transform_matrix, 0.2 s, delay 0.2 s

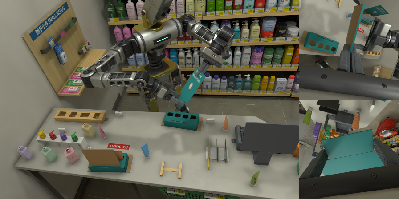R 512 -154 269, 50 61 -61, -86 35 -36, 97. L 517 -42 369, 0 -70 -71, -51 -61 61, 2. Base. Camera 1183 -550 1027, -69 25 -68, 47 87 -15
right matrix: 0.007 -0.864 0.503 0.512 -0.710 0.350 0.611 -0.154 -0.704 -0.362 -0.611 0.269; gripper: 0.097
left matrix: 0.863 -0.505 0.000 0.517 -0.359 -0.614 -0.703 -0.042 0.355 0.607 -0.711 0.369; gripper: 0.002
base: 0.000 0.000 0.000

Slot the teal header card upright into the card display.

right matrix: 0.007 -0.864 0.503 0.511 -0.710 0.350 0.611 -0.154 -0.704 -0.361 -0.611 0.270; gripper: 0.110
left matrix: 0.863 -0.506 0.000 0.516 -0.357 -0.607 -0.710 -0.042 0.359 0.612 -0.704 0.369; gripper: 0.004
